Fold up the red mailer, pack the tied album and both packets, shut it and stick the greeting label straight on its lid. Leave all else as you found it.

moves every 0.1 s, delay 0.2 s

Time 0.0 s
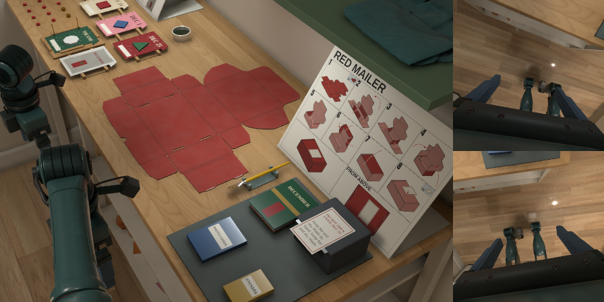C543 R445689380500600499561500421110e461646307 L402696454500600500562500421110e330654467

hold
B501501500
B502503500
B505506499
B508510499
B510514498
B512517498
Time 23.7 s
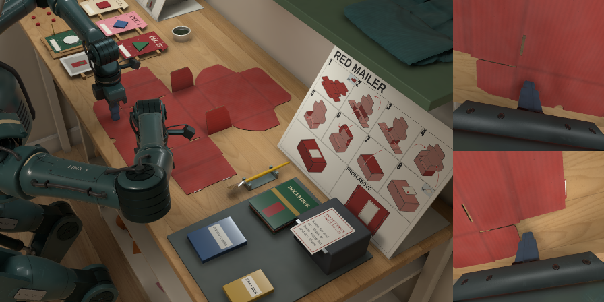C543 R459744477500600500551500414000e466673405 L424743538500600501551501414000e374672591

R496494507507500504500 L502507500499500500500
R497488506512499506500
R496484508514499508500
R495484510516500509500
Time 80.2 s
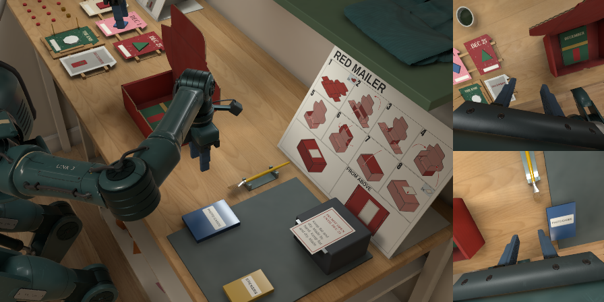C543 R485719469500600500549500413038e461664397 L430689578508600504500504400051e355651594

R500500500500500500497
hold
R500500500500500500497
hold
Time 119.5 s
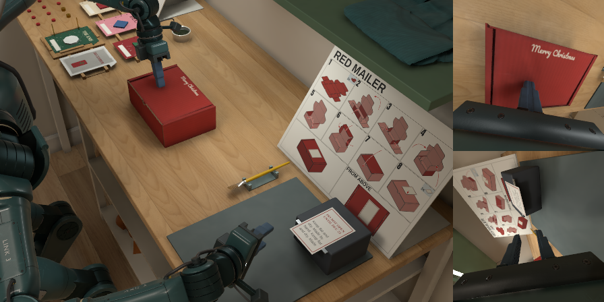C543 R525718414555537575467592479032e422707362 L456723550516595474548469418000e376664588

R513503499e510486501
Re501496500
hold
R500501501
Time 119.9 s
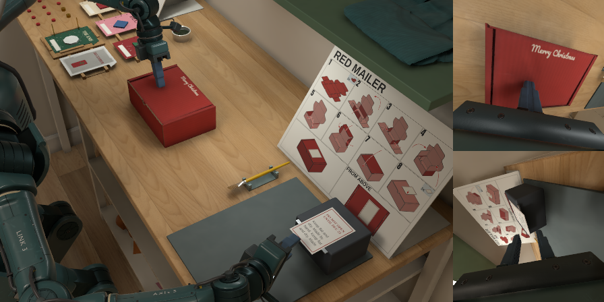C543 R534720412555536575467592480032e429701363 L456723550516595474548469418000e376664588

hold
R501500501500500500492
R505501505e505491500
R510503509e509482501
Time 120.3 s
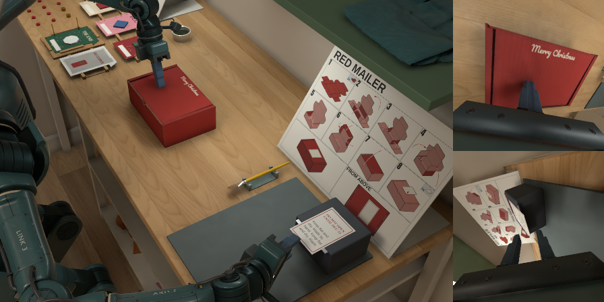C543 R534720413555537575467592479028e429701364 L456723550516595474548469418000e376664588

R512504511e513479503
R513503510e515477505
R513503509e517475507
R513503508
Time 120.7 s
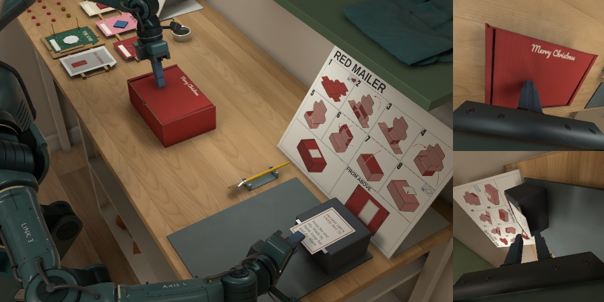C543 R538721417555536575467592480024e434692365 L456723550516595474548469418000e376664588

R509500505
R504498502
R501497501
hold
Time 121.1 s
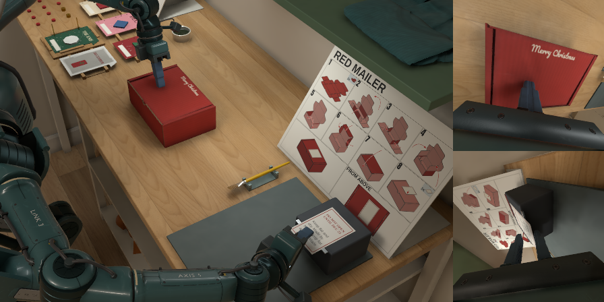C543 R542722419555537575467592479024e439686367 L456723550516595474548469418000e376664588

R500500500
R500501500499500500476
hold
hold
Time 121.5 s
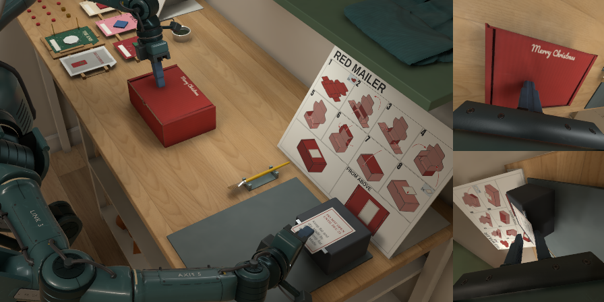C543 R542721419555537575467592479023e439686367 L456723550516595474548469418000e376664588

hold
hold
hold
hold
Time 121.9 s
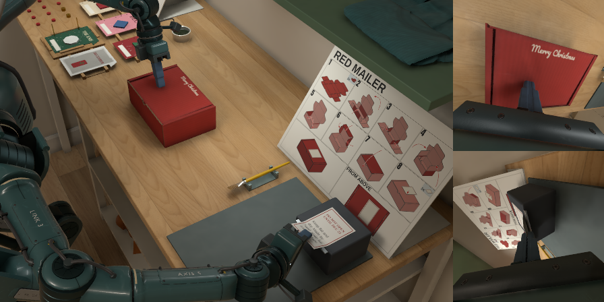C543 R542721419555537575467592479000e439686367 L456723550516595474548469418000e376664588

hold
R500496500 L501492501501500501500
R499487501 L502481502502500502526
R496469509500500500500e494502495 L503472505503500501500
R491457519e492501494 L503472509503500501500
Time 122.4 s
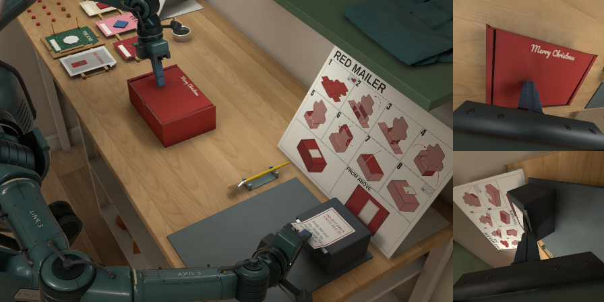C543 R542719420555537575467592479000e438686367 L456720551514596475549471418003e377663587

R482462532e490502493 L505476515503500502500
R474476542 L506481520503500502500
R468489547 L506483522503500502500
R465496548 L505486523503499501500
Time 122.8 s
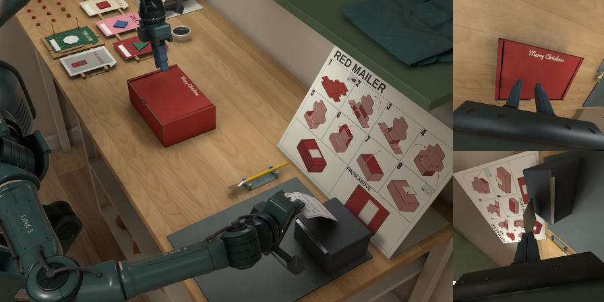C543 R535704432555537574467592479000e434688364 L458710556512597479550476417026e378658585

R464500548 L504492515502499501500
R465500548
R464500549
R464501549
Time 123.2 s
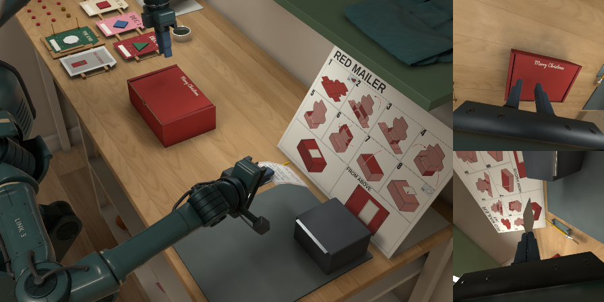C543 R520703452556537574467592479000e431688363 L459706563510598482551479416026e380657583

R464501548
R465500548501501500500
R465500548
R465501548
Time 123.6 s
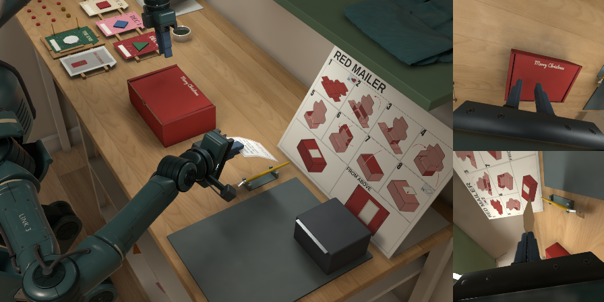C543 R504704472556537574467592479000e436684365 L459706563510598482551479416026e380657583

R465501548
R465500548e536481534
R466500548e538481541
R466499548 Le499498499
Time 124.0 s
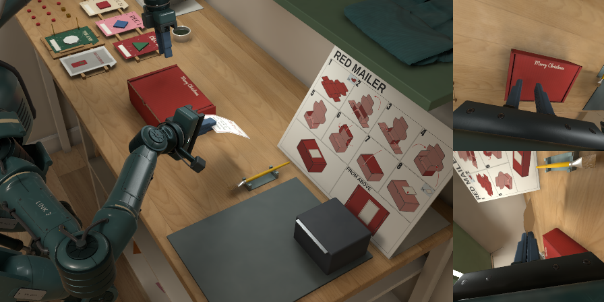C543 R488704492556537574467592479000e450678377 L459706563510598482551479416026e379657583

R465500548
R465500548
R466503549
R467505550e521491575
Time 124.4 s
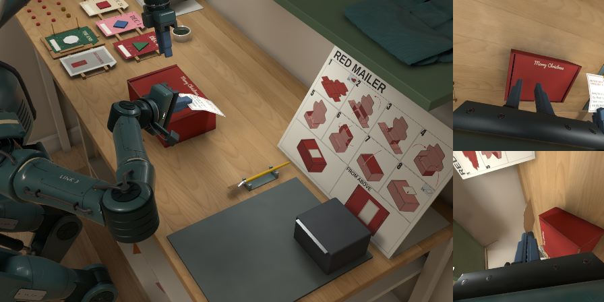C543 R473704512556537574467592480000e465672400 L459706563510598482551479416026e379657583

R469507550e513490575
R472507547e505493570
R482505530e500497545
R493502511500500500500
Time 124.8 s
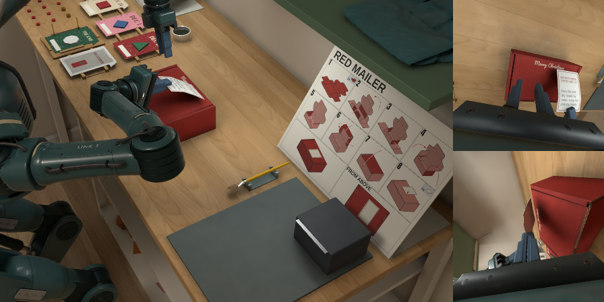C543 R460706533556537574467592480000e470668431 L459706563510598482551479416026e379657583

R499501501
L500500500
hold
hold
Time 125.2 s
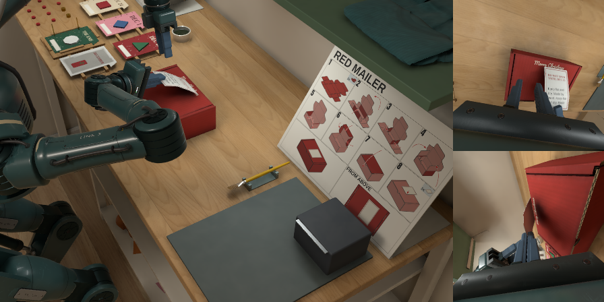C543 R458707536557537574467592480000e470668436 L459706563510598482551479416026e379657583

R503504498
R504508497499500501500 L501501499
R500513496497500504500 L508503492502501501500
R494517496495500508500 L516506484504501503500
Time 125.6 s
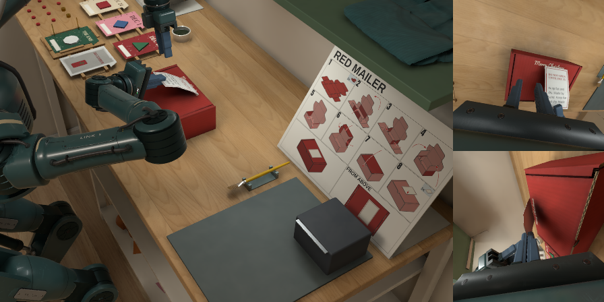C543 R459709535556537574466592480000e470669435 L459706563510598482551479416026e379657583

R493518496495500509500 L520508479505500504500
R495517497495500509500 L520508479504500504500
R497516498496500508500 L519508480504500504500
R498515499496500506500 L519510480504500504500
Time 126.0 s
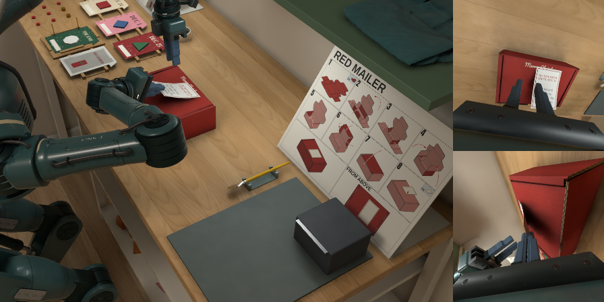C543 R457716533551549571456586473000e471671435 L467709555505599487551487415026e390658573

R499510499 L516514480505500504500
R500504500499500501500 L513519482505500503500
R500500500 L509523487504500503500
L505526493504501503500
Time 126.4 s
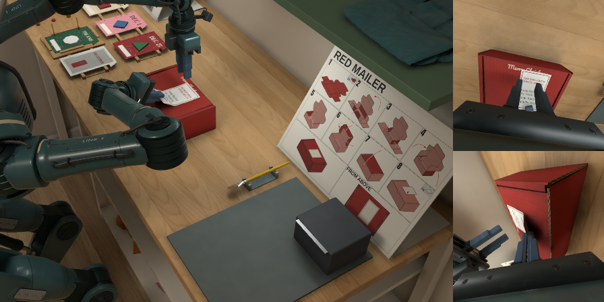C543 R456720533549554569451582470000e471672435 L474715547499600494552495414026e400663559

L502523497
L501517499501500501500
L500509500
hold
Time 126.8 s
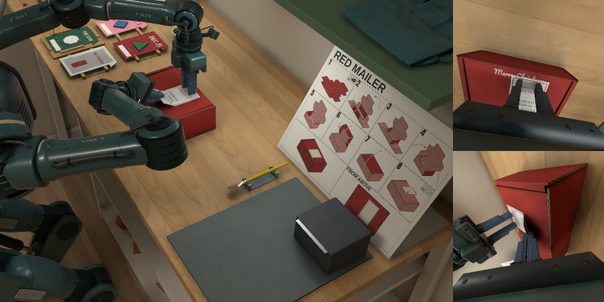C543 R456720533548554569451582470000e471672435 L475723545496600497551500414026e403667555

hold
R500499500500500500512
hold
hold
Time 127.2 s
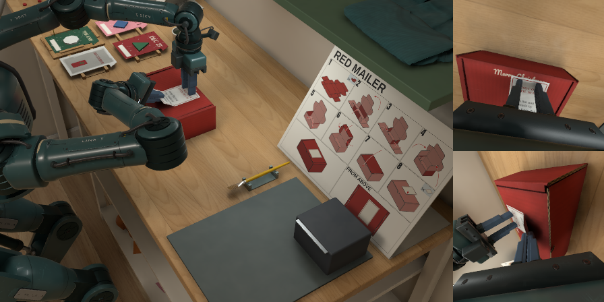C543 R456720533549554569451582470002e471672435 L475723545496600498551500414026e403667555

hold
R498500499e499496502
R488500493500500501500e500497500
R477500487500499503500e499498500
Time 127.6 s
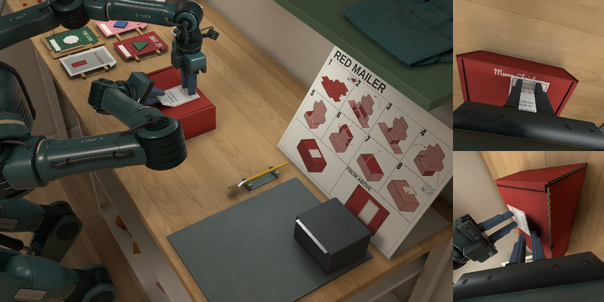C543 R456719533549554569451582470012e471671435 L475723545496600498551500414026e403667555

R471501483500497506500e501499492
R472504484500494509500e500501487
R480515491500493511500
R489526499500494511500
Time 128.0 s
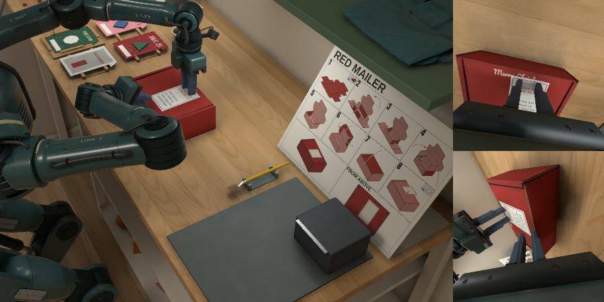C543 R445720526541557571446578468012e471671432 L475723545496600498551500414026e403667555

R500532505500495509500
R507529508500495507500 L499507500
R507518506500497504500 L492508496
R504507502 L483508491
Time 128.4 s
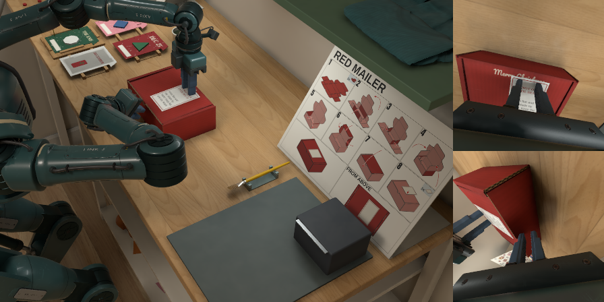C543 R443731527527562574439571463012e472679428 L475723545496600498551500414026e403667555

L476508487
R504503502 L474508485e488489518
L474508485
L475508485
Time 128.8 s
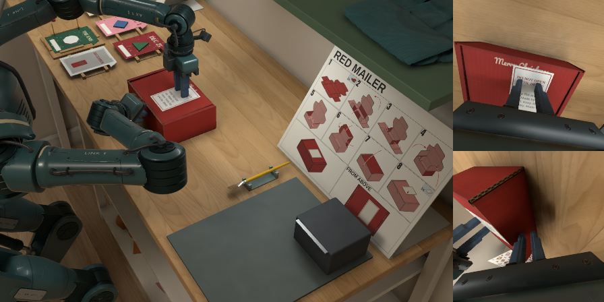C543 R443732528526562574439570463012e472680427 L468723541497600498551500414026e398663563

L474508485
L474508485
L474508485
R504500502500501500500 L474508485499500503500
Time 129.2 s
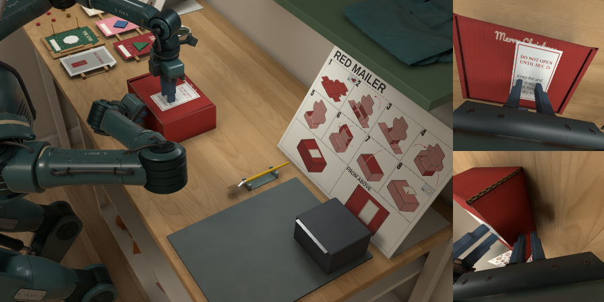C543 R443733528525562574439570463011e472680427 L460723536498600499551500414026e394659568

L482507490
L490507495
hold
R503500501
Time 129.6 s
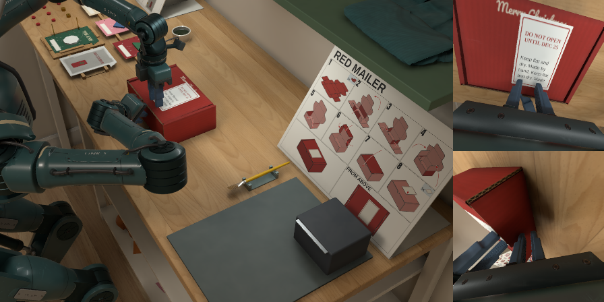C543 R443733528525562574438569463011e472680427 L454724532497600498552500414026e391657570

R503498499499500499500 L496504499
R502486488496495497500e497477487 L493489504500501501500
R504472477492491495500 L490473512501501499500
R506465472489488493500 L485467524502500497500
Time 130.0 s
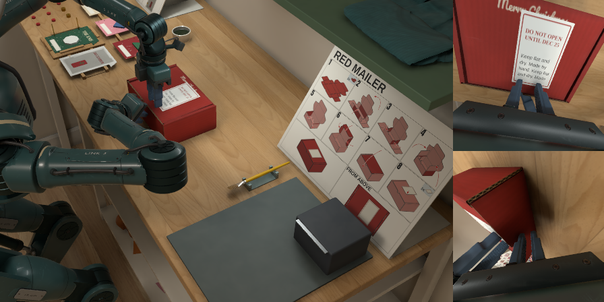C543 R444731526524564573440569459012e471677425 L453723533496600498551500414026e390656571

R512465473488487493500 L480475534502500497500e470483523
R518467475489487494500 L478482539501500498500e466486525
R522468475489488494500 L477484539501500498500
R525473474489488494500 L476485540502500498500
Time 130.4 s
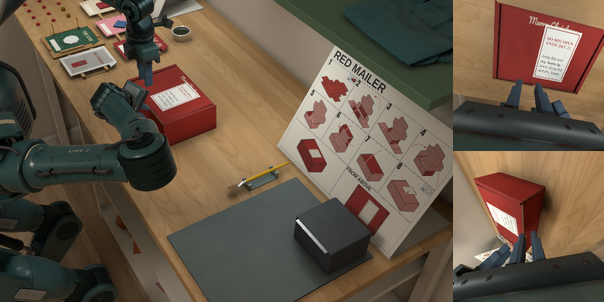C543 R449717515518573566456566439012e465660409 L445711545501600500551500414026e378649580

R529478473489487494540 L477484540502500497540
R531481473489486494540 L477484540502500497540
R532481474489487493540 L477485539502500497540
R532482474489487493540 L478485539502500497540e464499515
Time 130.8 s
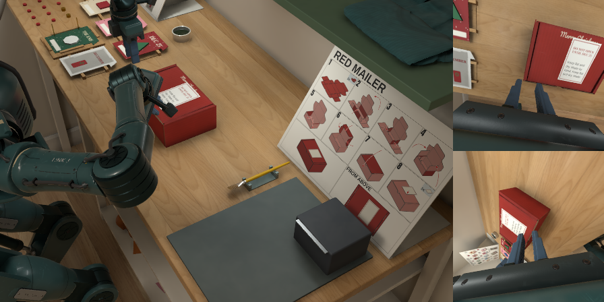C543 R461706504514581558475559423025e459658397 L435704562505600503551500414038e363648589

R529483476489488493540 L479486536502500498540e467499511
R519490484493492496540 L487491523501500499535
R508496494497497498538 L495497510
hold
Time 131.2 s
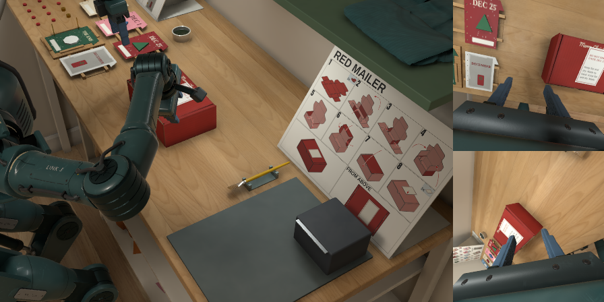C543 R472699495512587549492550414061e457659393 L426699576509599505551500414074e350648594

hold
R499501500500500500500
hold
hold
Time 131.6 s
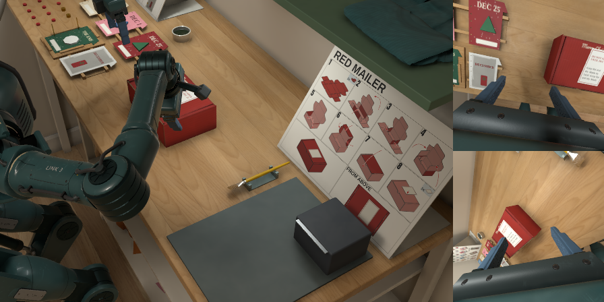C543 R473699494513587548493549413090e457659393 L426699577509599505551500414091e349648594

hold
hold
hold
hold
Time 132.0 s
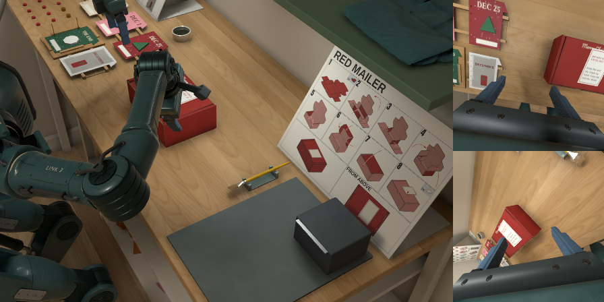C543 R473700494512587548493549413090e457659393 L426699577509599505551500414091e349648594

hold
hold
hold
hold
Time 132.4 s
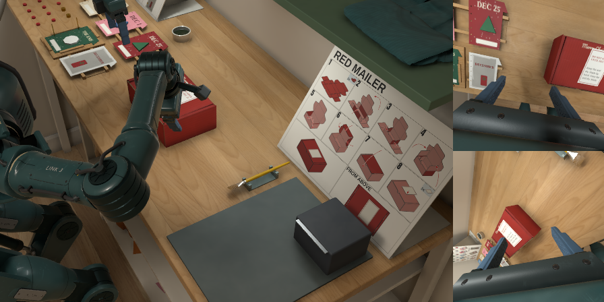C543 R473700494512587548493549413090e457659393 L426699577509599505551500414091e349648594

done
